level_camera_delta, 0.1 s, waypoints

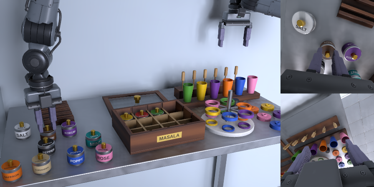R 376 262 1198, 0 100 0, 100 0 8, 94. L -281 429 802, 0 100 0, 88 0 48, 28. Base. Camera 479, 0 37 93, 100 0 0

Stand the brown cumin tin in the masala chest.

R500500500 L500500500500501501472 B501500500
